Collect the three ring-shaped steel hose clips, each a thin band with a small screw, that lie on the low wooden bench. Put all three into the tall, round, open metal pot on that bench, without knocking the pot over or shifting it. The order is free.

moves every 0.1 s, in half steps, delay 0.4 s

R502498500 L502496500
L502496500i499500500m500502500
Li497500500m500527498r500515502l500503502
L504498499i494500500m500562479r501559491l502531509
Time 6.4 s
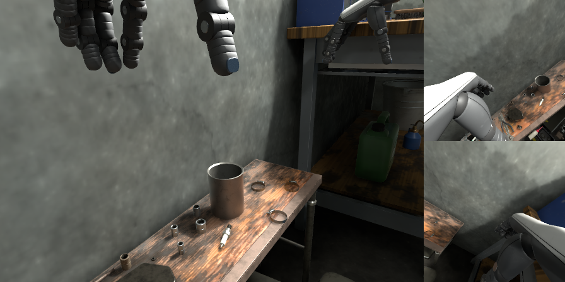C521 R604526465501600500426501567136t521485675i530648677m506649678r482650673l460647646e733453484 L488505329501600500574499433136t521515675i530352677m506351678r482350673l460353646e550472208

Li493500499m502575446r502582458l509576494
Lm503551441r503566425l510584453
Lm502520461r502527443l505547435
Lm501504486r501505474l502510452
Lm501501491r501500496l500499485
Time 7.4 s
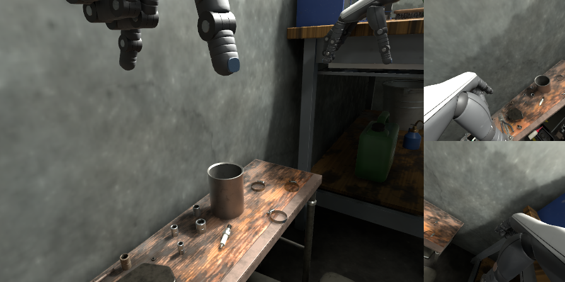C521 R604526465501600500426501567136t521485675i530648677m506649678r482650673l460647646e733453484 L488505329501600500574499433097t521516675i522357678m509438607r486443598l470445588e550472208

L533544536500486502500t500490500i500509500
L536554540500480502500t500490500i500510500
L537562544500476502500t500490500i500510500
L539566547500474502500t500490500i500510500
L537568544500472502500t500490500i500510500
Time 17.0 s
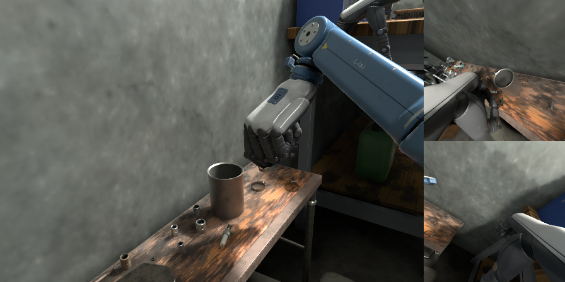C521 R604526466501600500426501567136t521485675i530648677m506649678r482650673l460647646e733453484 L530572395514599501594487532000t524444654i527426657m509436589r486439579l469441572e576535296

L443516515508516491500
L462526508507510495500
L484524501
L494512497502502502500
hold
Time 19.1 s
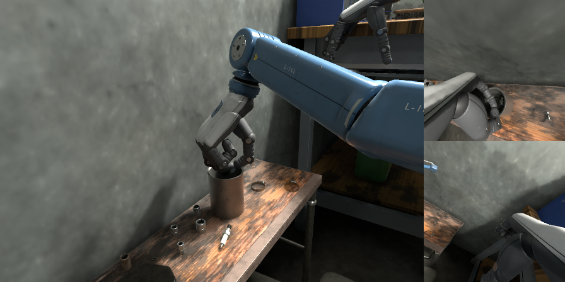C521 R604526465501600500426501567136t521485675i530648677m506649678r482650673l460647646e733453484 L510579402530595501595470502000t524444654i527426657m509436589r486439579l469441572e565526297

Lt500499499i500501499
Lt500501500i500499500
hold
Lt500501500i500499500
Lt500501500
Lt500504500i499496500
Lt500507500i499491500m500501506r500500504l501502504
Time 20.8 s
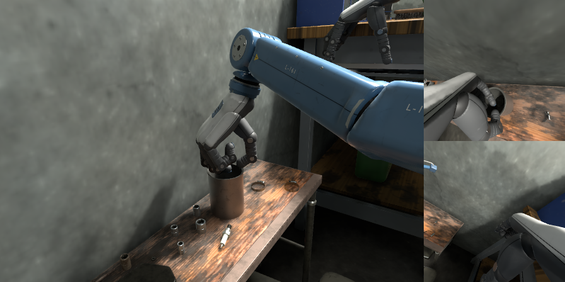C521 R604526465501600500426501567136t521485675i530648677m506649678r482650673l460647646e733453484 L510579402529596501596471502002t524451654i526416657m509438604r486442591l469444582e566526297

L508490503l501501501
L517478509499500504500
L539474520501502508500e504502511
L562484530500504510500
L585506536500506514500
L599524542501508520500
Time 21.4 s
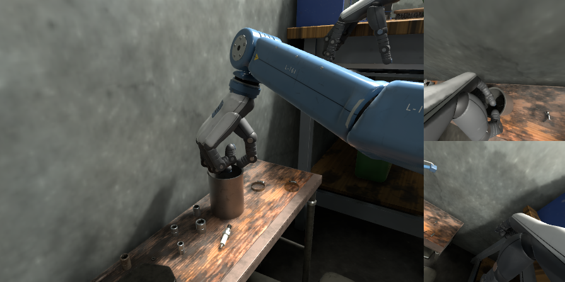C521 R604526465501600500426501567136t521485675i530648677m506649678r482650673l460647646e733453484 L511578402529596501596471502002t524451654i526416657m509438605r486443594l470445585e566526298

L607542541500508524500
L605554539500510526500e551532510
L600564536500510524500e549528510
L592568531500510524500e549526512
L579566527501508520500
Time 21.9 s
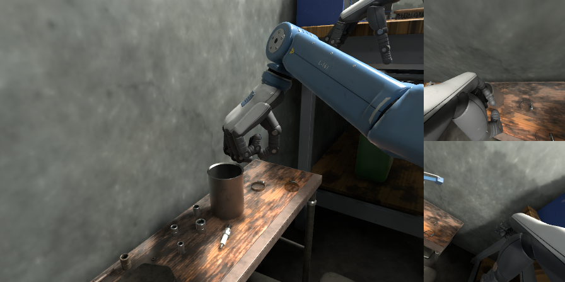C521 R604526465501600500426501567136t521485675i530648677m506649678r482650673l460647646e733453484 L528579410516599501599484498002t524451654i526416657m509438605r486443594l470445585e574532299

L564562520501506516500
L542552515502504511500
L527544508
L512526504502500502500
L504510501
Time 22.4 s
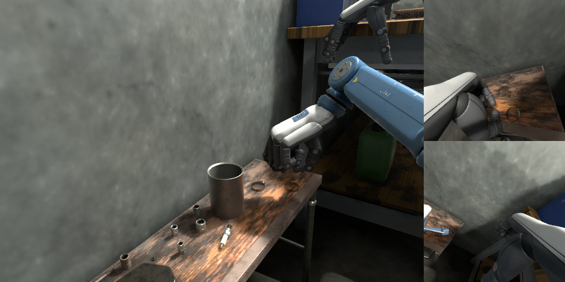C521 R604526466501600500426501567136t521485675i530648677m506649678r482650673l460647646e733453484 L549595419495600500599505491002t524451654i526416657m509438605r486443594l470445585e586539302

hold
hold
hold
L500500500
L499504504502502500500
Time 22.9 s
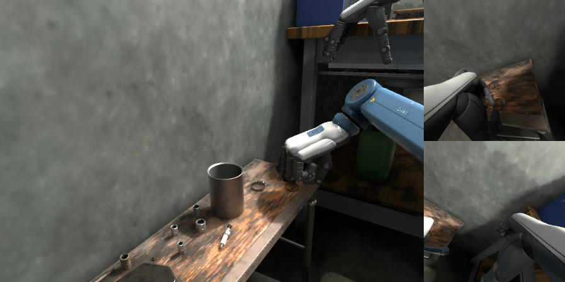C521 R604526466501600500426501567136t521485675i530648677m506649678r482650673l460647646e733453484 L554603421491600500599509490002t524451654i526416657m509438605r486443594l470445585e590540303

L501506506
L501508504
L502508502
L500510500
L500510500
L500510498
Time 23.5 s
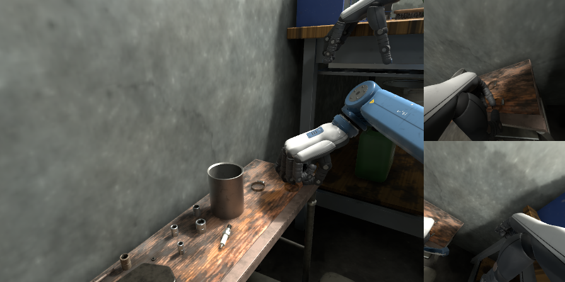C521 R604526466501600500426501567136t521485675i530648677m506649678r482650673l460647646e733453484 L554604422491600501599509489002t524451654i526416657m509438605r486443594l470445585e590540303

L500508498
L500510498e495496505
L500510500
L500498498
hold
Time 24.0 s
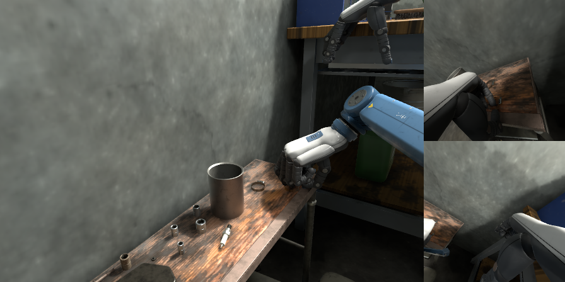C521 R604526466501600500426501567136t521485675i530648677m506649678r482650673l460647646e733453484 L554607422491600501599509489002t524451654i526416657m509438605r486443594l470445585e591541303

Lt501501502i499500500
Lt501500501
hold
Lt501501501
Lt500499501i500502500
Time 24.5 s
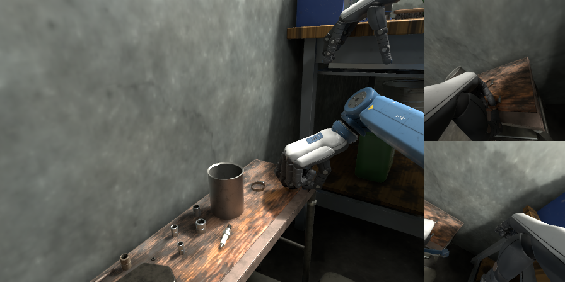C521 R604526466501600500426501567136t521485675i530648677m506649678r482650673l460647646e733453484 L554608422491600501599509489002t524450654i526416657m509438605r486443594l470445585e590540303

Lt500496500i501505500
Lt500495500i501505500
Lt500496500i500505500
Lt500497500i500505500
Lt500497500i500505500
Lt500496500
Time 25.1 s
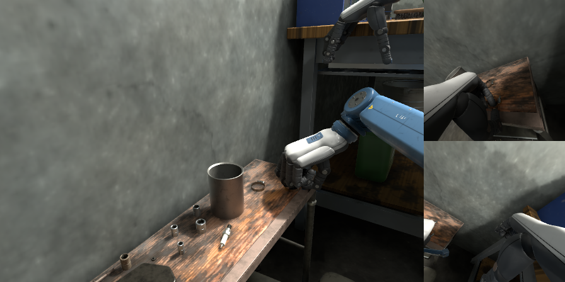C521 R604526466501600500426501567136t521485675i530648677m506649678r482650673l460647646e733453484 L554608422491600501599509489000t524447654i526420657m509438605r486443594l470445585e590540303

Lt500499499i500502499
Lt501496497i501505497m500500497r500499497l500499497
Lt502492495i502509494m500501495r500500496l501500496
L500498498t502491495i502509494r500500496l501499496
L500494498t501491496i502509496m500500495r500500496l501499496
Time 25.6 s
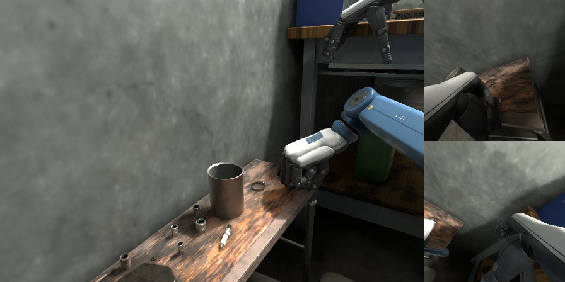C521 R604526465501600500426501567136t521485675i530648677m506649678r482650673l460647646e733453484 L554607422491600501599509489000t524444655i526424657m509438605r486443594l470445585e590540303

L500488498m500500495r500500496l501499496
L500484500m500500496r500499496l500499497
L498478500m500500496r500499496l500499497
L496466497500500498500m500500496r499499496l500499497
L495452495501500496500i501508495m500500496r499499496l500499497
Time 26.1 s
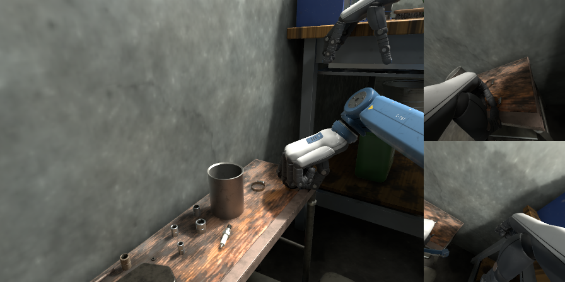C521 R604526466501600500426501567136t521485675i530648677m506649678r482650673l460647646e733453484 L554607422491600501599509489000t524443654i527426656m509439597r486443587l470443578e590540303

L483434491499500492500m500499497l500499497
L470422485498500489500t502491496m500498498r500498498l500499498
L451412478498500486500
L440410472497500481500m500498498r500498499
L426412468497500479500
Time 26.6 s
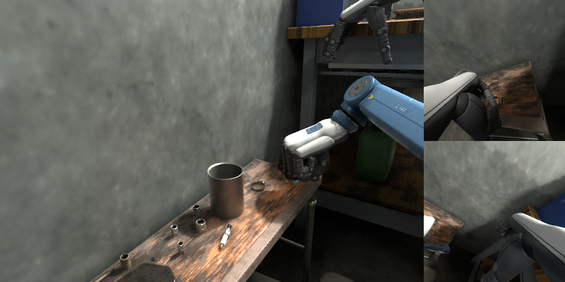C521 R604526466501600500426501567136t521485675i530648677m506649678r482650673l460647646e733453484 L554600422493600502599507489000t524443654i527426656m509439592r486442582l469442574e589540303

L421416465496500477500e440462496
L411426460496500477500
L407432459498500477500
L404448456497500479500
L406462455497500481500
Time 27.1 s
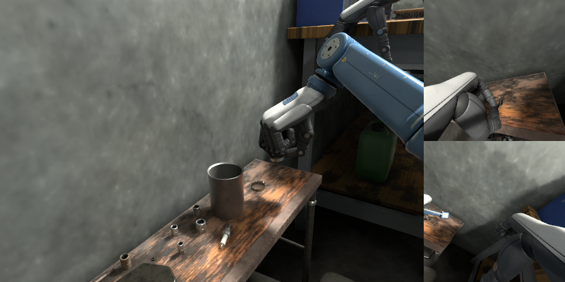C521 R604526465501600500426501567136t521485675i530648677m506649678r482650673l460647646e733453484 L539577415509600499599491489000t525443654i527426656m509436589r486440580l469441572e576534300

L414484456498500486500
L429502462500500490500
L450518472e482486489
L472524483500500498500
L491520491
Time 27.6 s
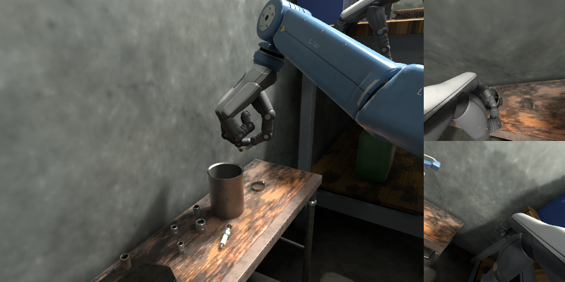C521 R604526465501600500426501567136t521485675i530648677m506649678r482650673l460647646e733453484 L519566405525597497596475489000t525443654i527426656m509436589r486440580l469441572e566526298

hold
hold
hold
hold
L500512498
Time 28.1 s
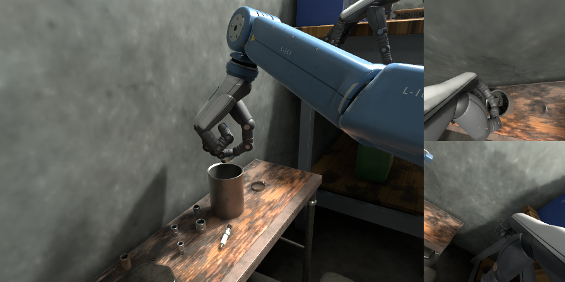C521 R604526465501600500426501567136t521485675i530648677m506649678r482650673l460647646e733453484 L510570401530595497595470489000t525443654i527426656m509436589r486440580l469441572e562523295

L500528498500498500500
L502536498
L502532498
L500524498
L500518498
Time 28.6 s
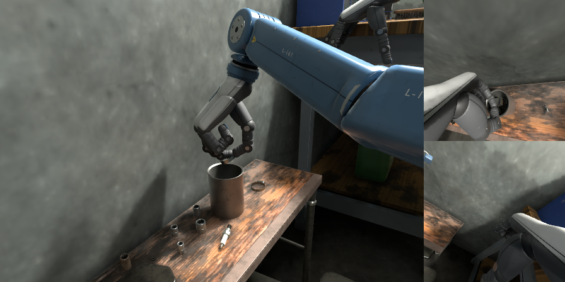C521 R604526465501600500426501567136t521485675i530648677m506649678r482650673l460647646e733453484 L510572400529596497595471489000t525443654i527426656m509436589r486440580l469441572e562524295

L500508500
L502502498
hold
hold
hold
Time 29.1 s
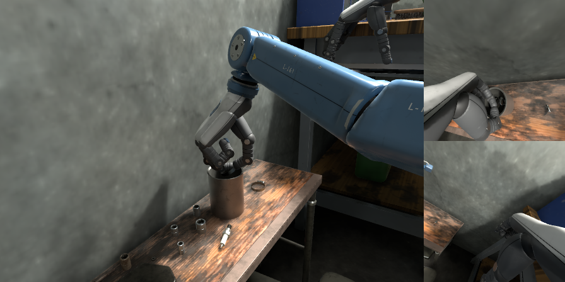C521 R604526465501600500426501567136t521485675i530648677m506649678r482650673l460647646e733453484 L510579400529596497595471490000t525443654i527426656m509436589r486440580l469441572e564526295

Lt501495498i500504498
Lt499500500i500501500
Lt500501500i500499500
hold
Lt500501499i500499499
hold
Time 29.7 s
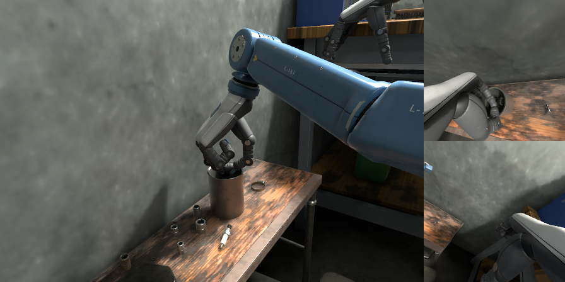C521 R604526465501600500426501567136t521485675i530648677m506649678r482650673l460647646e733453484 L510579400529596497595471490000t524443654i527425657m509436589r486440580l469441572e565526295

Lt501505500i500495500m500500501r500500501l500500501
Lt501508501i499491500m500501507r500502506l500501502
Lt500506501i499493500m500501508r500502505l501503507
Lt500502500i499498500m500500508r500502509l501502504
Lt499499500m499500508r500501507l501502507
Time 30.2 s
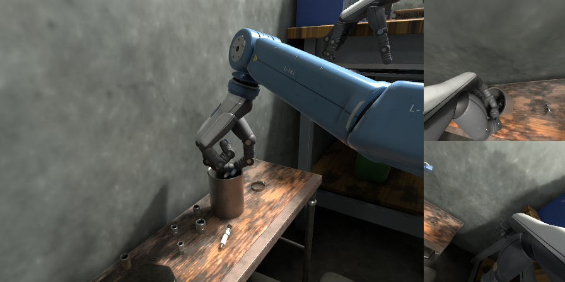C521 R604526465501600500426501567136t521485675i530648677m506649678r482650673l460647646e733453484 L510579400529596497595471490000t524445654i527423656m509436589r486440580l469441572e565526295

Lt500499500m499501507r500501506l501501506
Lt500499500m500501505
Lr500500502l500500502
Lm500500502l500500501
L502496500
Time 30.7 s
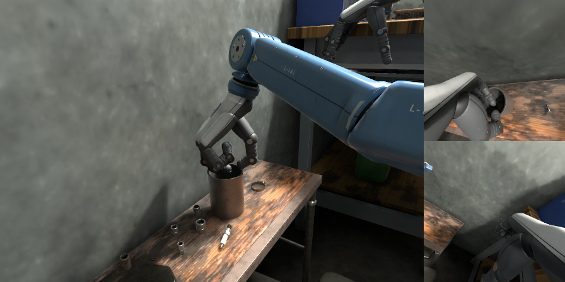C521 R604526465501600500426501567136t521485675i530648677m506649678r482650673l460647646e733453484 L510579400529596497595471490004t524451654i526416656m509437601r486443591l470444581e565526295

L507488505500500502500
L514478514499500504500
L530478529501500508500
L544488541502500512500
L558508556501502518500
L563524563502500523500e533516536
